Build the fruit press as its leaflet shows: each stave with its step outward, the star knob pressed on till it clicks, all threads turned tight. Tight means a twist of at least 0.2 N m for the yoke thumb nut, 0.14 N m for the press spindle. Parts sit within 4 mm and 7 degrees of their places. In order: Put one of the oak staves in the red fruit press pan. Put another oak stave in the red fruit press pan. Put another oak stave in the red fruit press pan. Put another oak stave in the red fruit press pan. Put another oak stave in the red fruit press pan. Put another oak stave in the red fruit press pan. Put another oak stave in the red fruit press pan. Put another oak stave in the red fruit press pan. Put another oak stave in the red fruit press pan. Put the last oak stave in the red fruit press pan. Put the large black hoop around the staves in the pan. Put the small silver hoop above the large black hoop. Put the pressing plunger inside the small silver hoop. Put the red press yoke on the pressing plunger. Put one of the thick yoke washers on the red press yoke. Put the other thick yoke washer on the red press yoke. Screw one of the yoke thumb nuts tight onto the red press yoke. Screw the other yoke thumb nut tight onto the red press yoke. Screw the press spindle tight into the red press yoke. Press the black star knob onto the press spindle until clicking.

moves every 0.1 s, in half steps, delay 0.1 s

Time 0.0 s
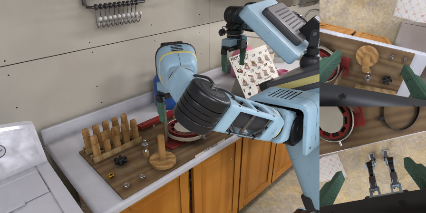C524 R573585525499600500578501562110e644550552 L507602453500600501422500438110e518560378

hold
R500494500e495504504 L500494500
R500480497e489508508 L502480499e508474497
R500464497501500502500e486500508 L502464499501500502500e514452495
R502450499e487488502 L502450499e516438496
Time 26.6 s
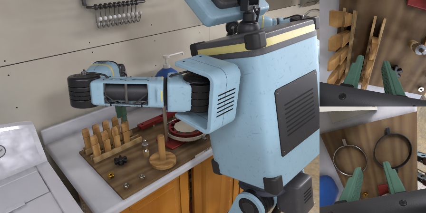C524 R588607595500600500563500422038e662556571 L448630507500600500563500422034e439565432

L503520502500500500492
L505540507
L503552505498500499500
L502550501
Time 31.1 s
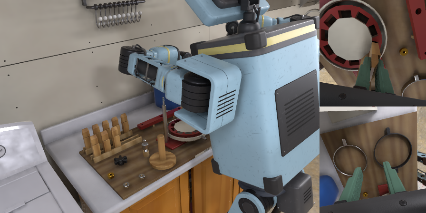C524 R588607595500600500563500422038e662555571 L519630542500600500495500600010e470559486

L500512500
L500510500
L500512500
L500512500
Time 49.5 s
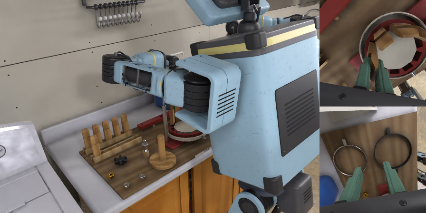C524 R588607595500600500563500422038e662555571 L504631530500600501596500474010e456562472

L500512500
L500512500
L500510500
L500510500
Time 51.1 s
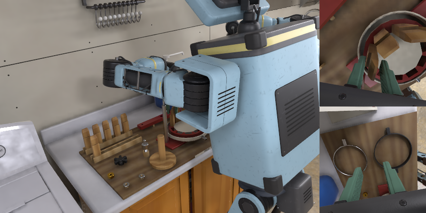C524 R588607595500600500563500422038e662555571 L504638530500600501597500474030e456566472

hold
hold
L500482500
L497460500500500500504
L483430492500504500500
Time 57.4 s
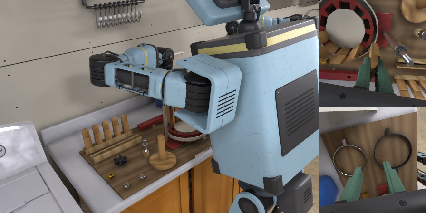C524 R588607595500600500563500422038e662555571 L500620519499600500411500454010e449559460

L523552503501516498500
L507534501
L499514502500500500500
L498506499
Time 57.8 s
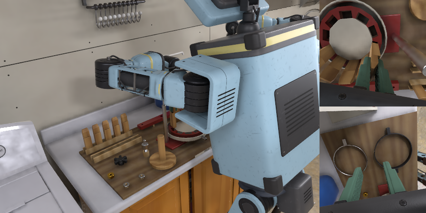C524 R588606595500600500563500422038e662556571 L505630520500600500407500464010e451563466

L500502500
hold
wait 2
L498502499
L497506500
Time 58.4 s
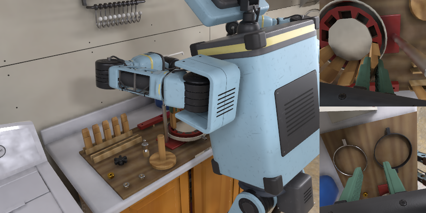C524 R588607595500600500563500422038e662556571 L505631520500600500407500464010e452564466

L497510500500502500500
L499512502
L500512500
L500512500
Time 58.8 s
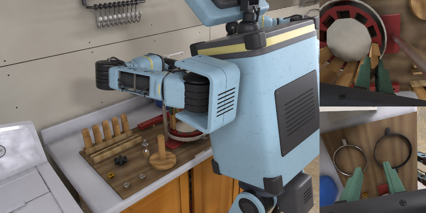C524 R588607595500600500563500422038e662556571 L504633520500600500406500465010e451565466

L500510500
L500510500
L500512500
L500512500
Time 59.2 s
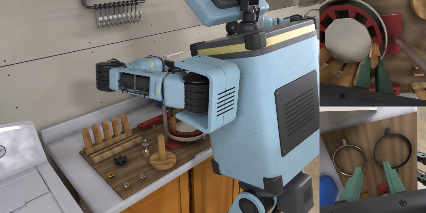C524 R588607595500600500563500422038e662556571 L504635520500600500406500465010e451566466

L500512500
L500512500
L500512500
L500510500
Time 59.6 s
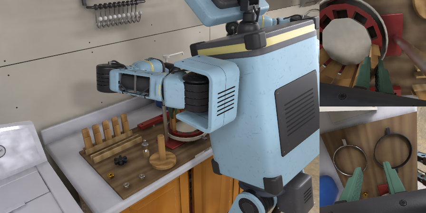C524 R588607595500600500563500422038e662556571 L504638520500600500406500465010e452568466

L500510500
hold
hold
hold
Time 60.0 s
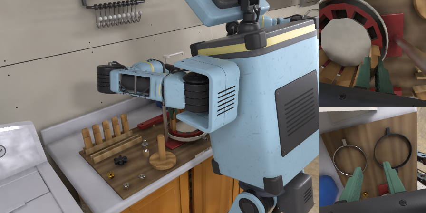C524 R588607594500600500563500422038e662555571 L504639520500600500406500465010e452569466

hold
L500500500
hold
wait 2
L500500500500500500520
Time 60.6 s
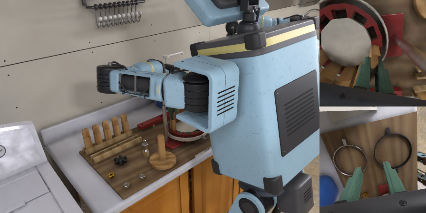C524 R588607595500600500563500422038e662556571 L504639520500600500406500465010e452569466

hold
hold
hold
hold
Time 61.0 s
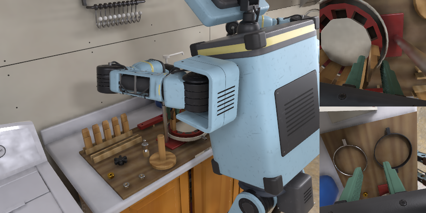C524 R588607595500600500563500422038e662556571 L504639520500600500406500465030e452569466

hold
L500484500
L497462500500496500504
L485428503500474500500
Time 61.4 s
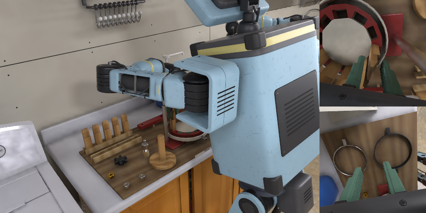C524 R588607595500600500563500422038e662556571 L504635520500600500407500464030e451567466

L467408507500448500500
L433416514500426500500
L405444517498412499500e483468461
L389472522498406499500e483482461
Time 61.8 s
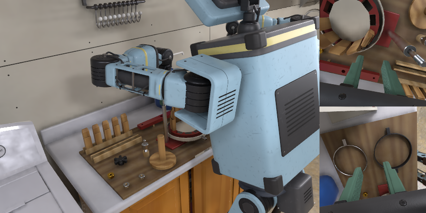C524 R588607594500600500563500422038e662555571 L491618522500600500436500423034e448558459

L385490524500404500500e486494469
L386502522500402500500e489502476
L387506523500402500500e491504485
L385510526502404501500
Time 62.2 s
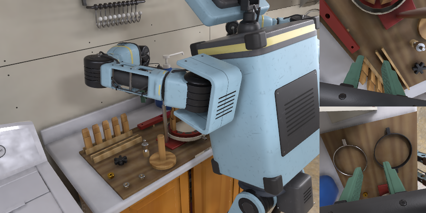C524 R588607595500600500563500422038e662555571 L470617527501600500495500400034e446557454

L386518525502410501500
L404538521502424501500
L432560518500440500500
L466556511499466502500
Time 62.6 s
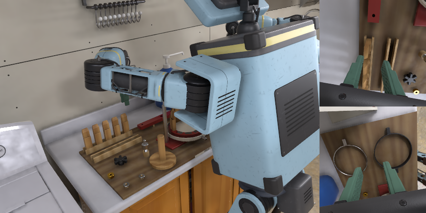C524 R588607595500600500563500422038e662556571 L448623531501600500555500416034e446561454

L488536506500488503500
L500518500
hold
hold
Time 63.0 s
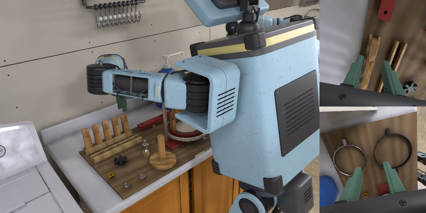C524 R588607594500600500563500422038e662556571 L445630532500600500563500422034e446565456

hold
L500520503500500500492
L498540503
L499552502
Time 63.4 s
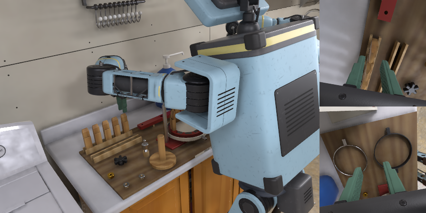C524 R588607595500600500563500422038e662556571 L445634533500600500563500422026e446567457

L499550502500502500500
L503546500
L502536501
L500520500
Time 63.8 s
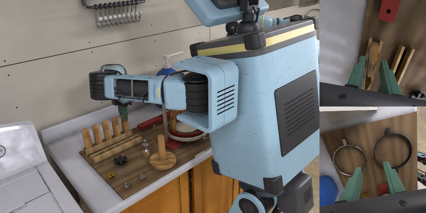C524 R588607595500600500563500422038e662556571 L445643533500600500562500422026e447571458

hold
hold
L500502500501500498474
hold
hold
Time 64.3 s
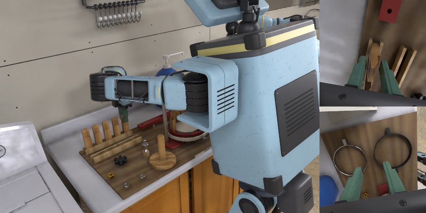C524 R588607595500600500563500422038e662556571 L445645533500600500562500422022e447573458

hold
hold
hold
L500482500
L501462498
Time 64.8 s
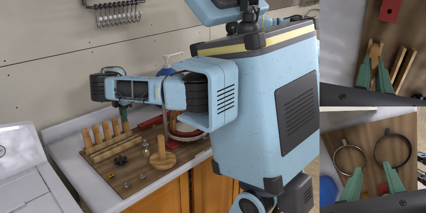C524 R588607595500600500563500422038e662556571 L445645533500600500562500422010e447573458

L507438498500506500500e498462493
L518422496499514502500
L545414492499522502500
L571420485498530499500
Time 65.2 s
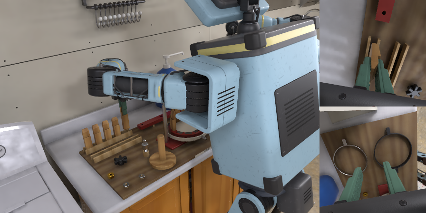C524 R588606595500600500563500422038e662555571 L448630532500600500557501418010e446563456

L585426480500538500500
L594434475498542499500
L599444471498546499500
L603450469498548499500
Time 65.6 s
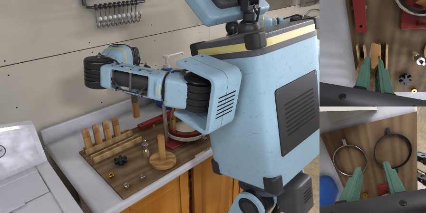C524 R588607594500600500563500422038e662555571 L466615528500600500531500405010e446556454

L604456465498548499500e508468503
L605460463500548500500
L607464462500548500500
L608472460498548499500
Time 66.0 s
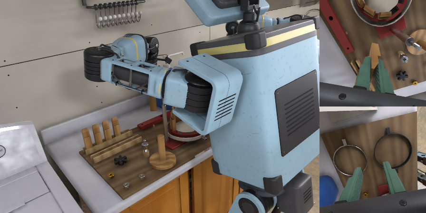C524 R588607595500600500563500422038e662555571 L489606520499600501495501400010e448550456

L604494462498546499500
L593524466500542497500
L563562478500538497500e511526531
L530592488498536499500e503544522
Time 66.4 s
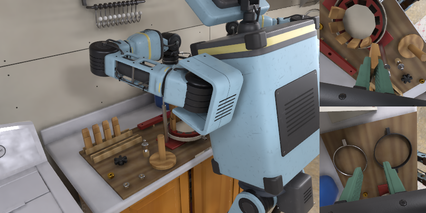C524 R588607595500600500563500422038e662555571 L509607513500600500463500407010e452551463

L509602495500528500500e499554514
L503592500501522498500
L500564500500512500500
L500536500
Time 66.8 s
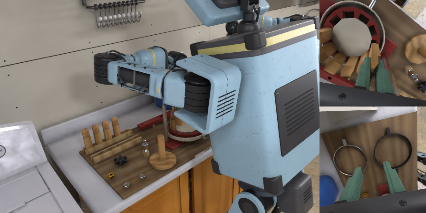C524 R588606595500600500563500422038e662555571 L511626512500600500447500415010e451560465

L500516500
hold
hold
L500500500
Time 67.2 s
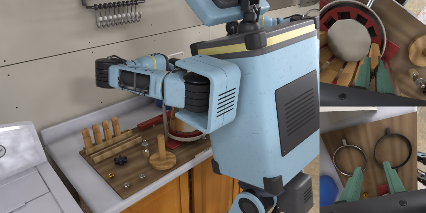C524 R588607595500600500563500422038e662555571 L511631512500600500446500416010e452563465

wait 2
L499502502
L499506502500502500500
L499510502
L499510502
L499512502
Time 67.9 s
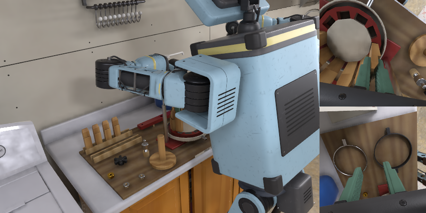C524 R588607595500600500563500422038e662555571 L511632512500600500445500417010e452564466

L499512502
L500512500
L500510500
L500510500
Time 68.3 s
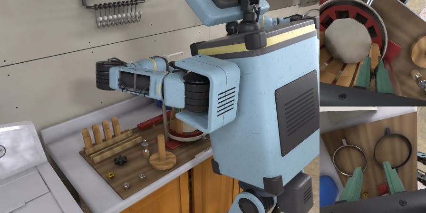C524 R588607595500600500563500422038e662555571 L511635512500600500445500417010e452565466

L500510500
L500512500
L500512500
L500512500
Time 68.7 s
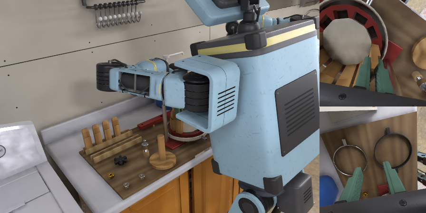C524 R588607595500600500563500422038e662555571 L511637512500600500445500417010e452567466

L500510500
L500510500
hold
hold
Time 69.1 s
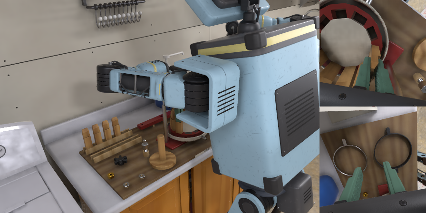C524 R588607594500600500563500422038e662555571 L511639512500600500445500417010e452568466

hold
L500500500
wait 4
L500500500500500500520
hold
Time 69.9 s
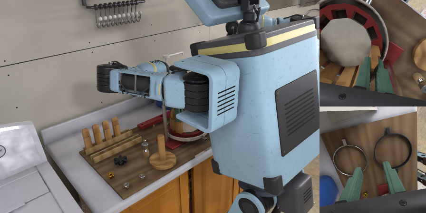C524 R588607595500600500563500422038e662555571 L511639512500600500445500417010e452568466

hold
hold
hold
hold
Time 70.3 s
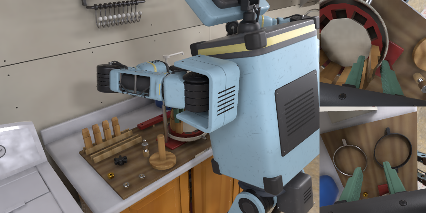C524 R588607595500600500563500422038e662555571 L511639512500600500445500417030e452568466

hold
L500484500500496500500
L498464503501492498504
L488436516501482498500
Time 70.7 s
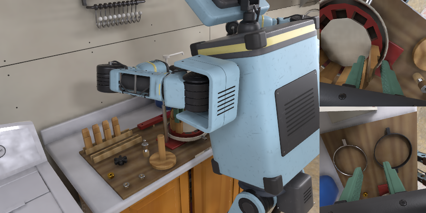C524 R588607595500600500563500422038e662555571 L511638512500600500446500416030e452568466

L475420529500470500500
L453426540499464502500
L433446544500462500500
L412464535500458500500
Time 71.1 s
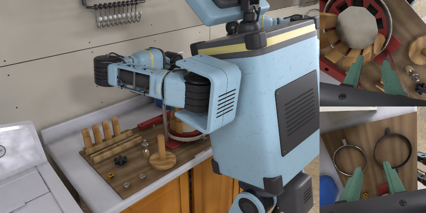C524 R588607595500600500563500422038e662555571 L503621519500600500466500406034e450559463

L396476522500454500500e480486461
L389484514500452500500e479488458
L389488509500452500500
L388492506499452502500
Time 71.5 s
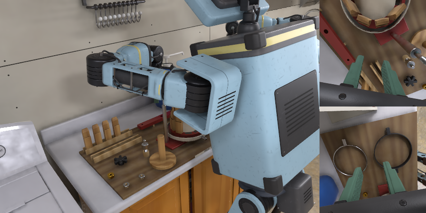C524 R588607595500600500563500422038e662556571 L481616523501600500500500400034e446557454

L388494503499452502500
L388500503502452501500
L388506503502454501500
L391516503500458500500
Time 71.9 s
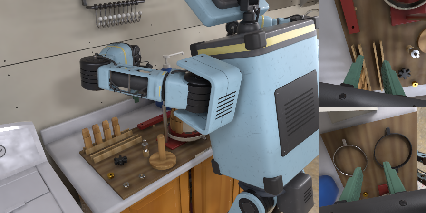C524 R588607595500600500563500422038e662556571 L457616524500600500536500407034e444559448

L396528502499462502500
L418548501500468503500
L443562501502474501500
L472556500500484500500
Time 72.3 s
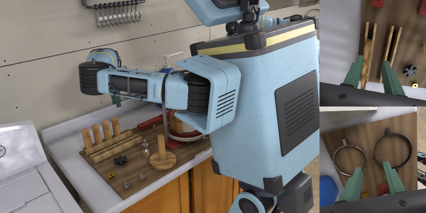C524 R588607595500600500563500422038e662556571 L439621524500600500557500418034e443562448

L492536501e503508505
L500516503
hold
hold
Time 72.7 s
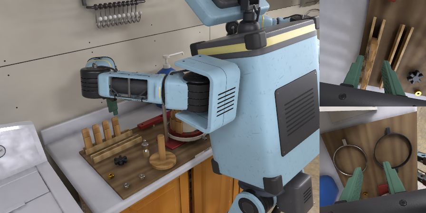C524 R588606595500600500563500422038e662555571 L435630525500600500563500422034e444565449

hold
L500498500
hold
L500510500502500501492
L500530500
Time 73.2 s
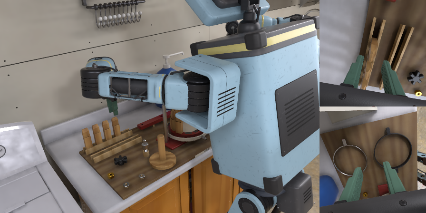C524 R588607595500600500563500422038e662555571 L435630525500600500563500422034e443565449

L500546500500502500500
L500548503
L500546500
L500542500
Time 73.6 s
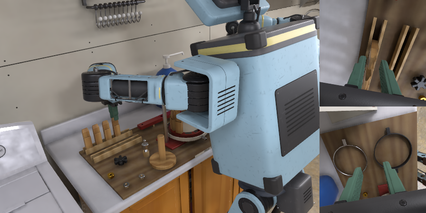C524 R588607595500600500563500422038e662555571 L435639525500600500562500422026e444570450

L500530500
hold
L500502500
L500500500500500500474
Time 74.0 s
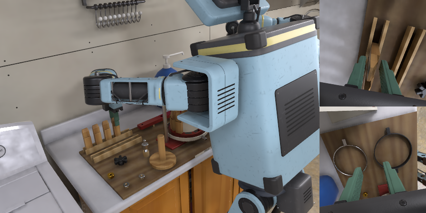C524 R588607595500600500563500422038e662555571 L435644525500600500562500422026e444572451

hold
hold
hold
hold
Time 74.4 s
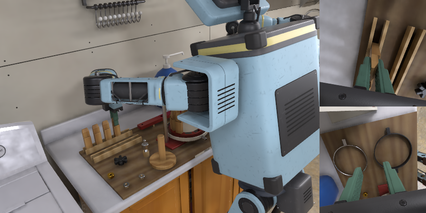C524 R588607595500600500563500422038e662555571 L435644525500600500562500422010e444572451

hold
L500484500
L503464500
L511438499500502500500
L527420498500506500500
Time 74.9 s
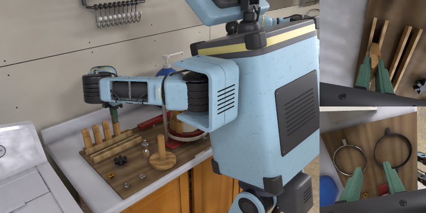C524 R588607595500600500563500422038e662555571 L436637525500600501562501421010e444569449

L554416499500510500500
L579424496498514499500
L598434496498516499500
L605440496500518500500e505462507
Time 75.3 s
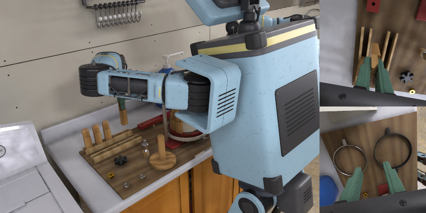C524 R588607595500600500563500422038e662555571 L449622524500600501555501417010e443563448

L609448494500518500500e509464512
L611452491498520499500e511470519
L611454488498520499500e514470521
L612462484498522499500
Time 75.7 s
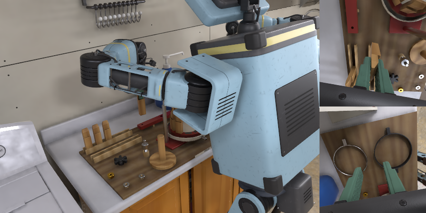C524 R588607595500600500563500422038e662555571 L475610522499600500541501409010e446554452

L613462480500522497500
L614470472500522497500
L613476467498520499500
L613484464498520499500
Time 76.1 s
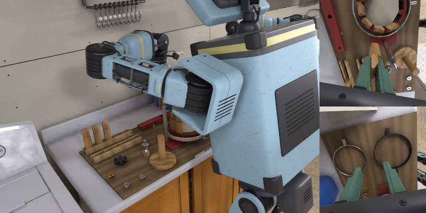C524 R588607595500600500563500422038e662555571 L499603517499600500526500403010e450549458

L609504461498520499500e529482544
L600526464501518498500
L568562475501516498500
L534592489500516497500
